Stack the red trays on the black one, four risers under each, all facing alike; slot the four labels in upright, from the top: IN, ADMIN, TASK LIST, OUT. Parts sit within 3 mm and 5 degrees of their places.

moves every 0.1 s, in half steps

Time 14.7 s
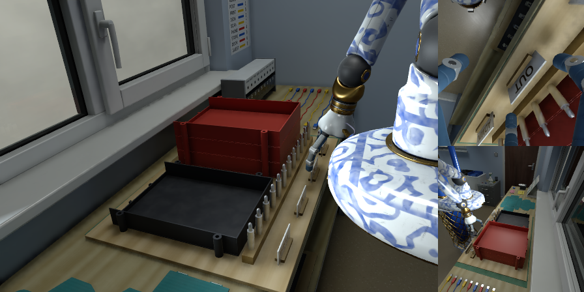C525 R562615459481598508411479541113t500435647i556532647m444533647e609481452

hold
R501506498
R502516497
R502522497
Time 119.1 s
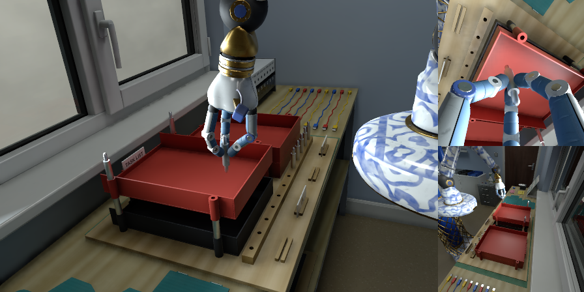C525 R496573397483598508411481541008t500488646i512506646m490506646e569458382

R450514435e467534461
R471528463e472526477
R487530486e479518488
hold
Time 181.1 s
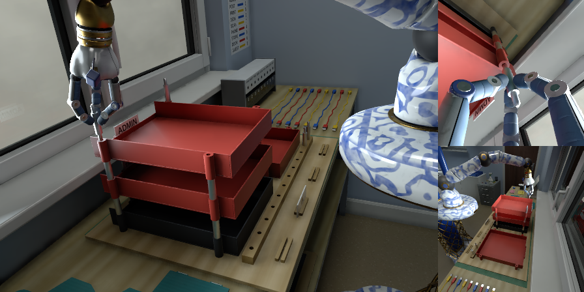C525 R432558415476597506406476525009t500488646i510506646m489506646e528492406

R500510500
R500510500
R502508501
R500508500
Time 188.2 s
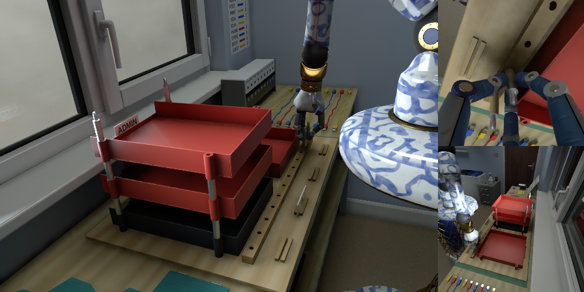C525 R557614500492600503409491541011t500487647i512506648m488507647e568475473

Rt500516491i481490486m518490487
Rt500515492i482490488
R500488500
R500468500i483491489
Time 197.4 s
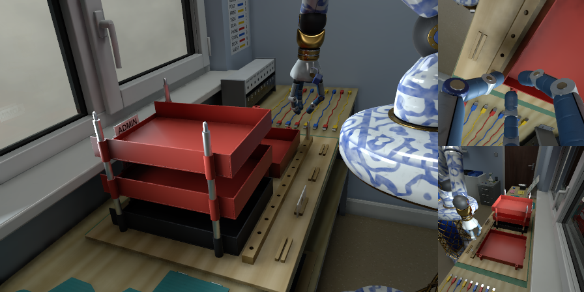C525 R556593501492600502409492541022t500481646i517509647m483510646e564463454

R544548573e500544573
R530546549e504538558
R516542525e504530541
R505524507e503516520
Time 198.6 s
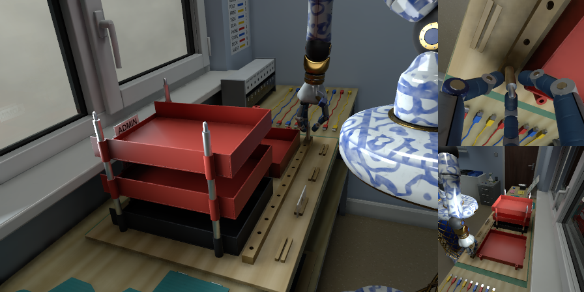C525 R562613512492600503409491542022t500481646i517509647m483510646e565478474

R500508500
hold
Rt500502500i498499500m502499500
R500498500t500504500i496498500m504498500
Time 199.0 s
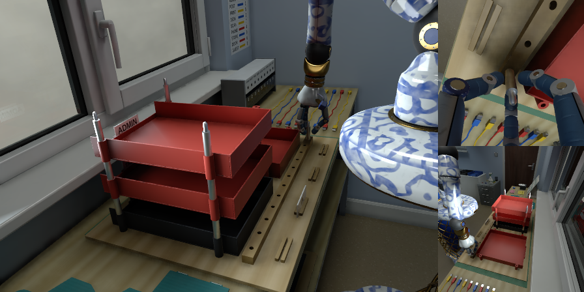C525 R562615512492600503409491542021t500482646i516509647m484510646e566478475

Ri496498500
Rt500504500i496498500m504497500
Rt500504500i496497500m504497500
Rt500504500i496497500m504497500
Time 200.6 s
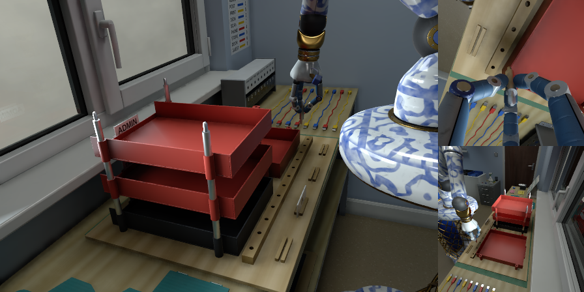C525 R555593501492600504409491541008t500488646i510506646m489506646e564463453

R441436421498500499500
R443438422
R442438424
R442438424498500499500
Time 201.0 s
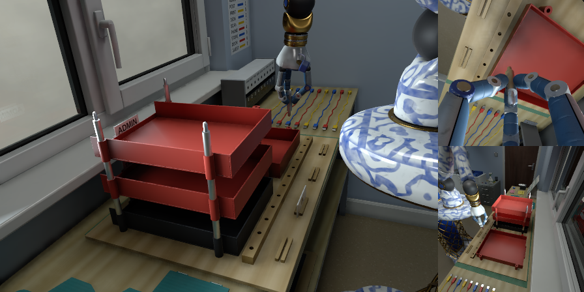C525 R541577483492600503409491541008t500488646i510506646m489506646e568454434

R443438422
R443438422498500499500
R444438425
R444438425498500499500
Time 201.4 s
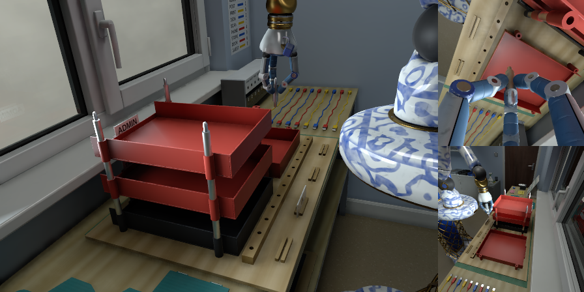C525 R529564466493600503409492541008t500488646i510506646m489506646e578449422

R445438423
R444442425498500499500
R448450429
R463482452e492502482
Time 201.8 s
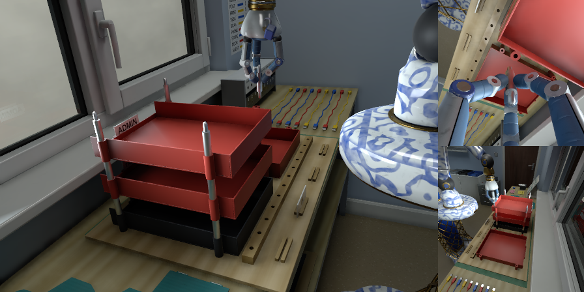C525 R519553452494600503409493541008t500488646i510506646m489506646e584447419

R479512472i484489490
R491518488
hold
hold
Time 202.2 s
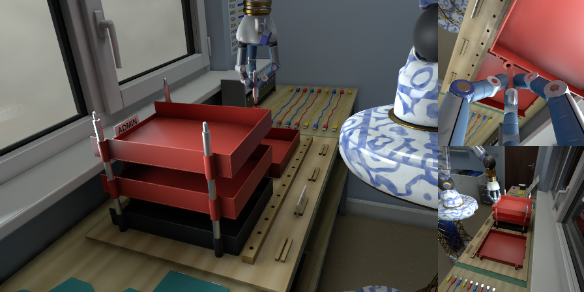C525 R516555448494600503409493541008t500488646i510506646m489506646e581448417

hold
hold
R501504503498500499500
R501508503
R499510502499500497500
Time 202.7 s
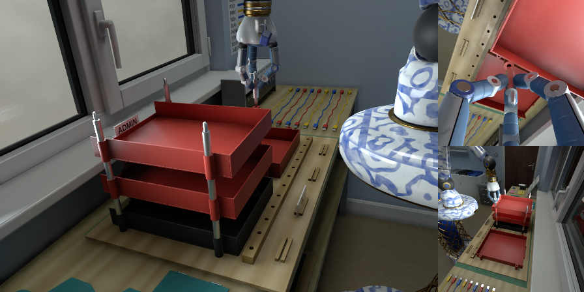C525 R516556449494600502409494541008t500488646i510506646m489506646e580448416

R500510500
R500508500
R500508500
R500510500
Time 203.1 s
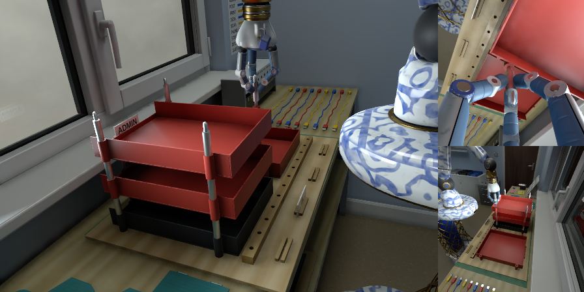C525 R516558449495600502409495541008t500488646i510506646m489506646e578449416

R500510500
R500508500
R502508501
R500510500
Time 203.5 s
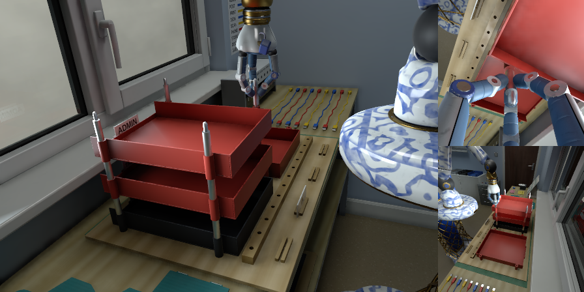C525 R516560449495600502409495541008t500488646i510506646m489506646e577449416

R500510500
hold
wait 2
Rt500511495i488492493m513493493
Rt500504498i496497498m505498498
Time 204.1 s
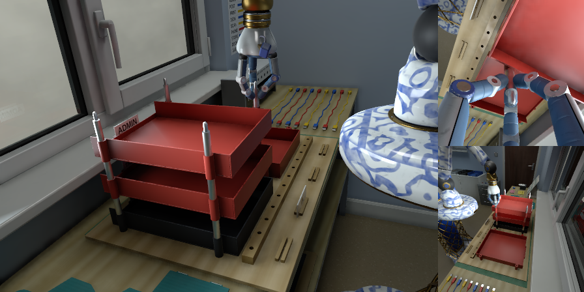C525 R516561449495600502409495541009t500487646i510506646m489506646e576450415

Rt500499500i501500500m499500500
Rt500499500i501501500m499501500
Rt500498500i501501500m498501500
Rt500498500i502501500
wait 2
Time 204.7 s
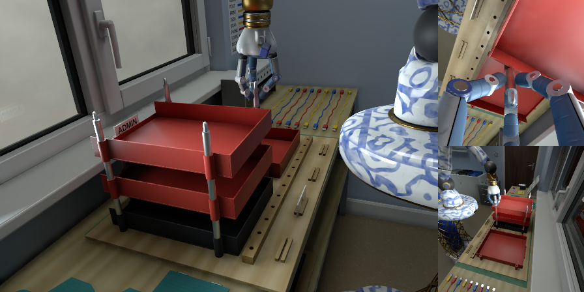C525 R516561449495600502409495541015t500484646i513507646m487507646e576450415

R500496500t500498500i503502500m498501500
R500476500t500496500i504502500m496502500
R501452503i504502500m496503500
R501430507499498502500
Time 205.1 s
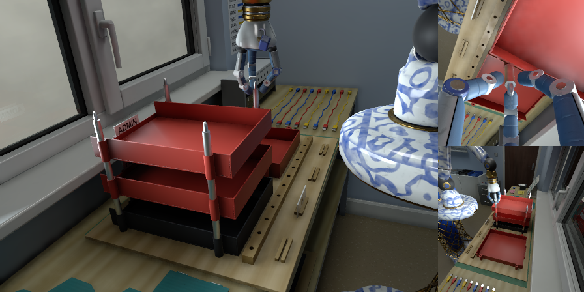C525 R516556449495600502409495541022t500481646i517509646m484509646e579448416

R502428517499492502500i501501500
R502470538498480503500
R502520557497470505500
R503546568498464508500
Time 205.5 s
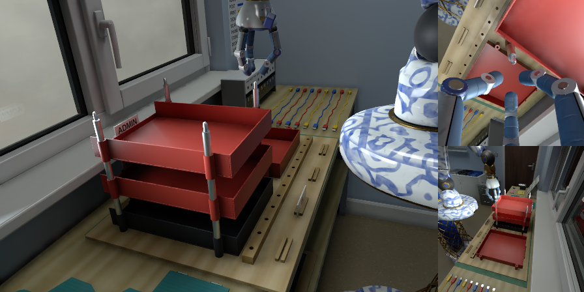C525 R516550456492600499404493528025t500480646i518510646m483510646e582448419

R505550569498464508500
R505550569498464508500
R502550570498464508500
R502550570500464509500
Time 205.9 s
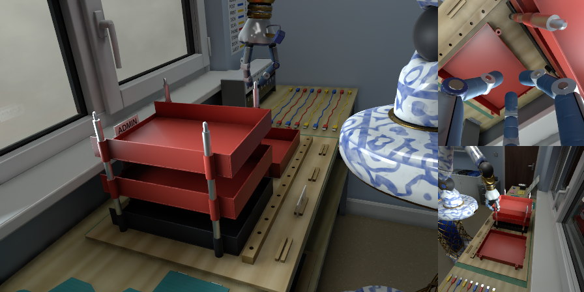C525 R517559469487599494401488506025t500480646i518510646m483510646e570452425

R505550569500464509500
R505550569498462508500
R505550569498462508500e456538562
R503550568500464509500
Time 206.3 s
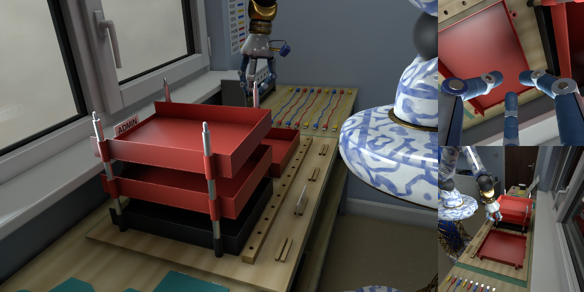C525 R517572486483598487405481476025t500480646i518510646m482510646e559460438

R504552566500464509500
R505550569498464508500
R503548568498464508500
R503550568498464508500
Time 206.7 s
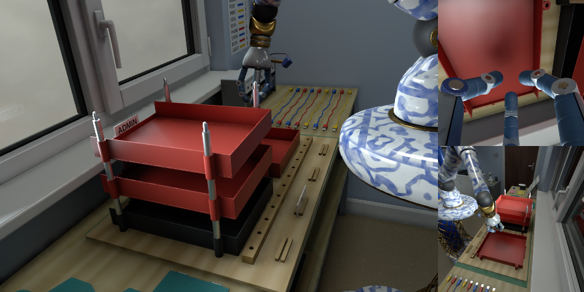C525 R518583500482596480416474452025t500480646i518510646m482510646e554471455

R503550568500464509500
R503550568499464511500
R503550568497464510500
R503552568498466508500e498580565
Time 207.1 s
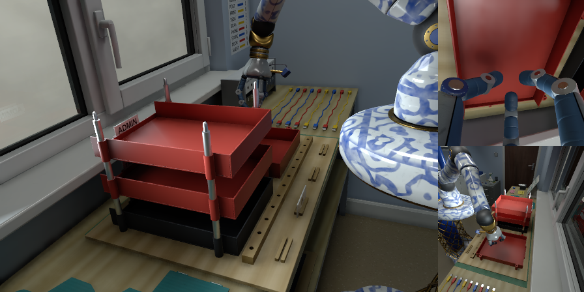C525 R518594515481594473434467432025t500480646i518510646m482510646e553485471

R503552568500466509500
R501550567500466509500
R501548563498468508500
R502544545500476504500
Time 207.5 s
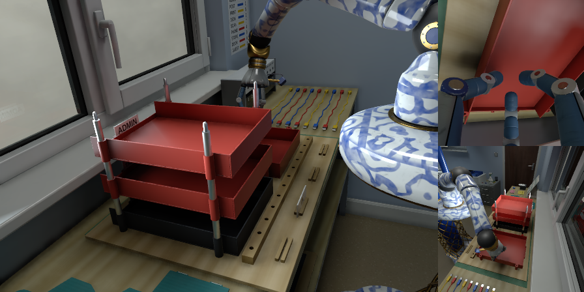C525 R518605529483593466455462419025t500480646i518510646m482510646e555506485

R502540524501486503500
R500522509
hold
hold
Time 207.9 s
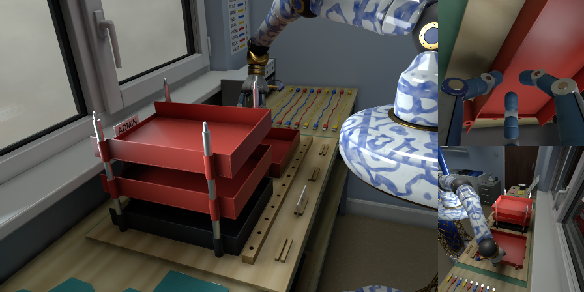C525 R519610533484592465461462416025t500480646i518510646m482510646e556514488

hold
R500500500
R500502500
R500516500
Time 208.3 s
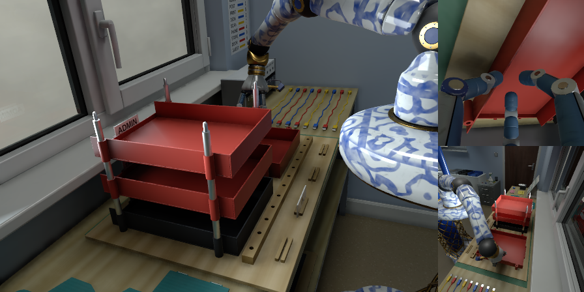C525 R519610533484593466461462416025t500480646i518510646m482510646e556514488

R498534499502498501500
R498546499
R500550500500500500500
R502544501
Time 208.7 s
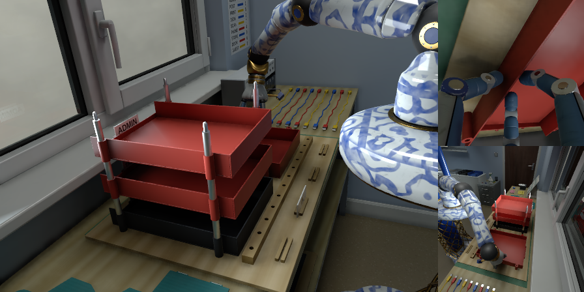C525 R518619532484593466462462416025t500480646i518510646m482510646e556520489

R500534500
R500520500
hold
Rt500498501
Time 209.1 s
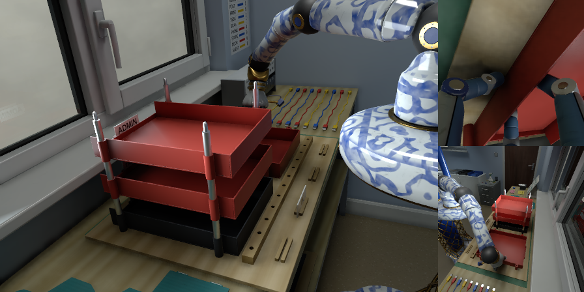C525 R519624533484593466461462416023t500482645i518510646m482510646e556524490

Rt500500501i498499500m501499500
Rt500502501i496498500m503498500
hold
Rt500503501i496498500m503498500
Rt500503501i496497500m503498500
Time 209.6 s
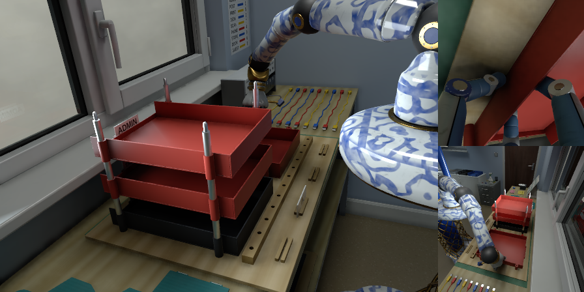C525 R519624533484593466461463416017t500484646i514508647m485509646e556524490

Rt500504500i496497500m503498500
Rt500504500i496497500m504498500
Rt500499500i495498500m504498500
Rt500499500i495498500m504498500
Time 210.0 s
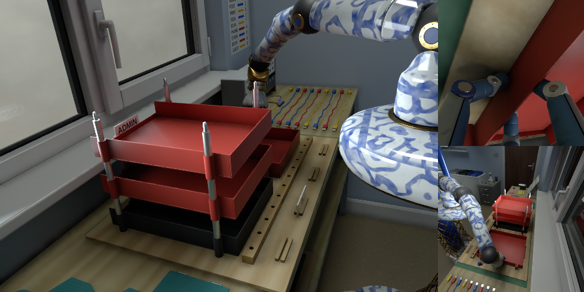C525 R519624533484593466461462416009t500487647i510506647m489507646e556524490

Ri495497500m504498500
Ri495497499m504498500
Rm504497500
Rm504497500
Rt500506497i491494494m508495495
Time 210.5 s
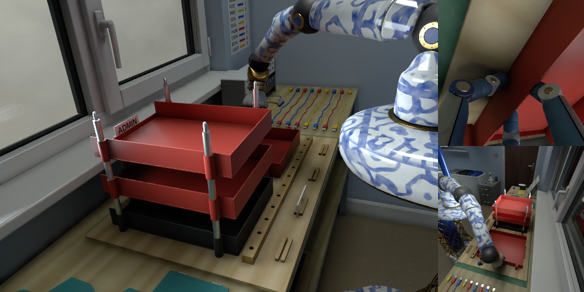C525 R519624533484593466461463416004t500486646i506504648m493504648e556524489

Rt500518490i477486481m522487482
Rt500528482i466480467m533481468
Rt500530480i464479463m534481465
Rt500529480i465480464
hold
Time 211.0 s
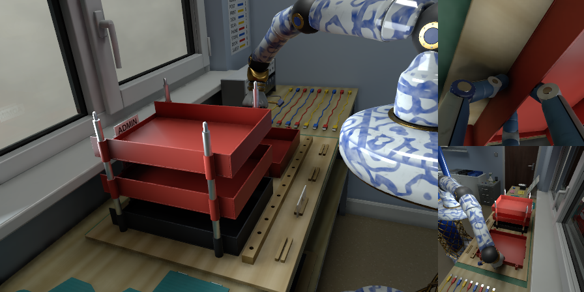C525 R519624533484593467461463416000t500489645i504502645m495502645e556524489

R501494498
R501490498
R500482500
R500478500
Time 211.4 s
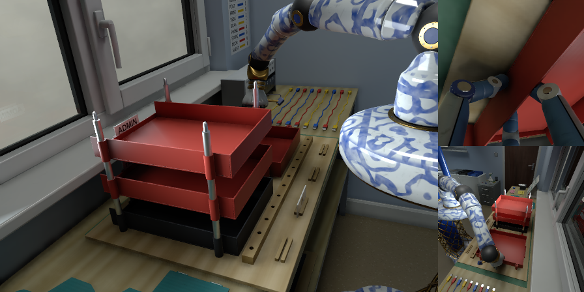C525 R519622533485593467461464415000t500489645i504502645m495502645e556522489

R500484500
R501490498495500502500
hold
hold
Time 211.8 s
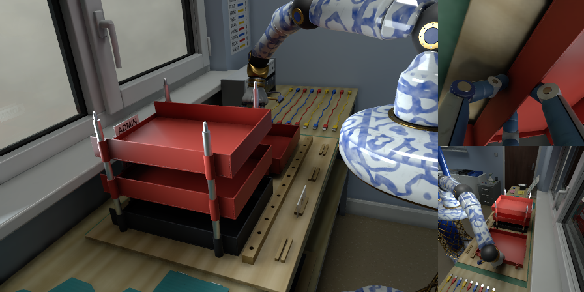C525 R519621533484593466461463416000t500489645i504502645m495502645e556521489

R500498500496500502500
hold
R501488498
R501470498497500501500
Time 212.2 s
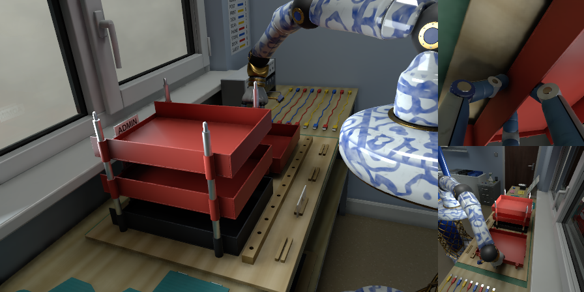C525 R518620533484593466461462416000t500488645i504502645m495502645e556521489

R501448498e492462486
R503428499e494450483
R500414500e504444484
R503402499e511444485
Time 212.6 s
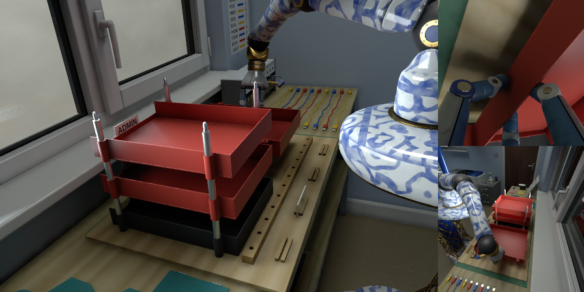C525 R519606533484593467461463416000t500488645i504502645m495502645e555510486

R500394500e512442484
R501392498e514446483
R501392498e516452484
R501392498e517460487
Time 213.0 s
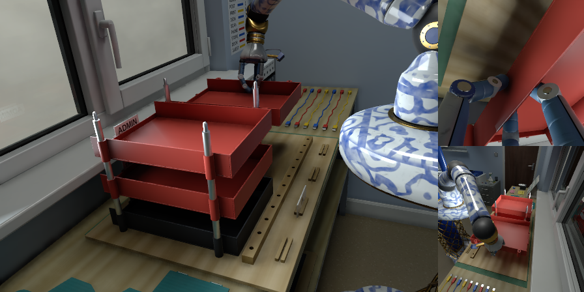C525 R519581533484593467461463415000t500489645i504502645m495502645e557497482

R500394500e517464487
R500394500e518470489
R501394498e519476495
R503396499
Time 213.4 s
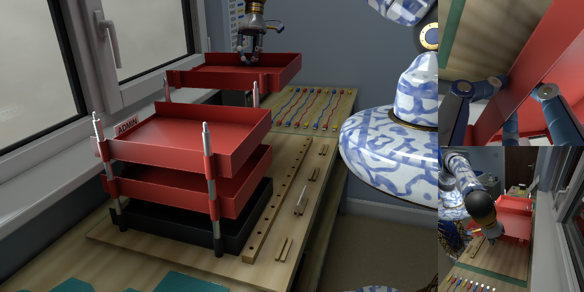C525 R519558533484593467461463415000t500489645i504502645m495502645e559489479

R501404498495500502500
R501416498
R501432498
R501450498
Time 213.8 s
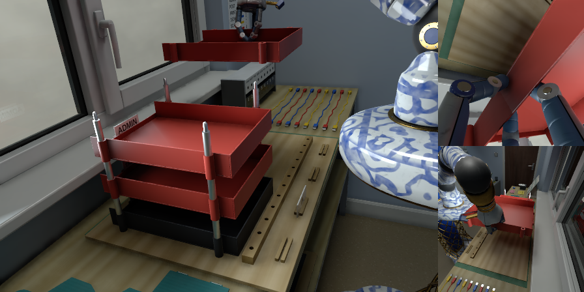C525 R519542533484593466462462416000t500489645i504502645m495502645e562487480

R501470498
R501486498
hold
hold
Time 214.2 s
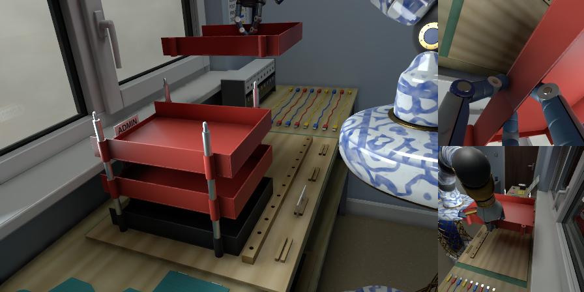C525 R519539533484593466462462416000t500489645i504502645m495502645e563487480

R493498480497500501500
R484498459
R473498434500500500500
R466500421
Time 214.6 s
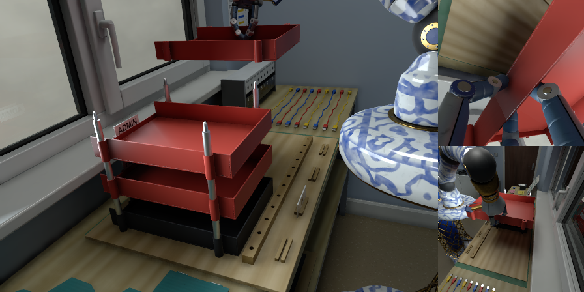C525 R514540523485593467461463415000t500489645i504502645m495502645e561479473

R462498409497500501500
R457496402e490452428
R457496397
R455498397
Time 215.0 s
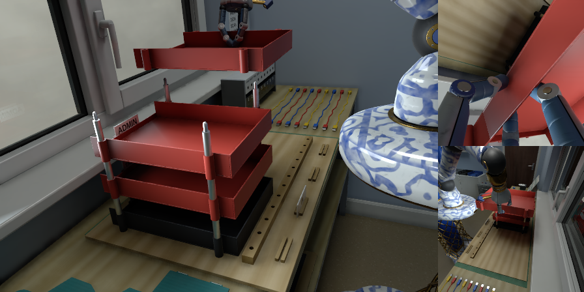C525 R505540501485593467461464415000t500489645i504502645m495502645e559468457

R456498399495500502500
R454498398
R454498398
R456496399
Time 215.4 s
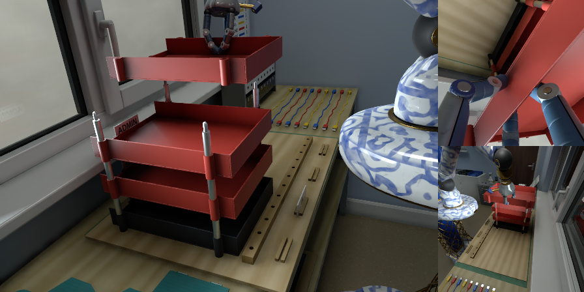C525 R496540481485593466461463416000t500489645i504502645m495502645e560462445

R458496403
R460500408
R467508428e493496468
R477518448e490502476
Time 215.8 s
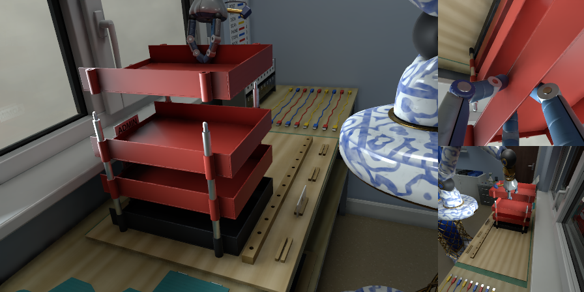C525 R488541462485593466461463415000t500489645i504502645m495502645e559459437

R488528473e492504493
R496530491
R502520501
hold
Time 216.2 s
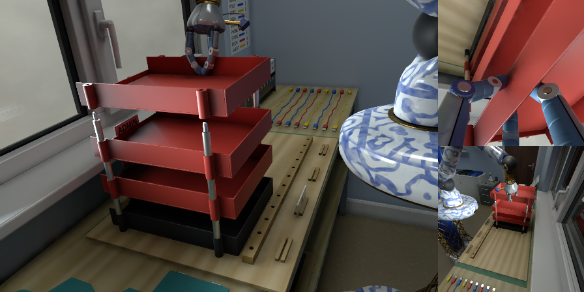C525 R486548459485593466461463416000t500489645i504502645m495502645e557460436

R502496501496500502500
hold
hold
R500502500
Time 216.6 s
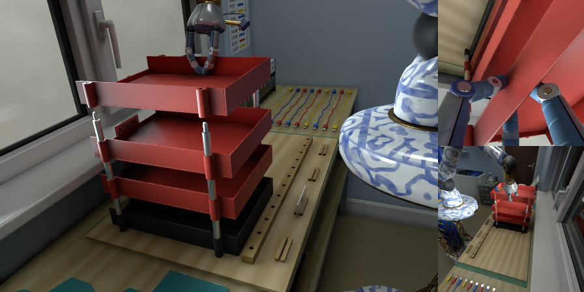C525 R486548459485593466461463416000t500489645i504502645m495502645e558460436

R499506502
R499508502
R502508501
R502508501
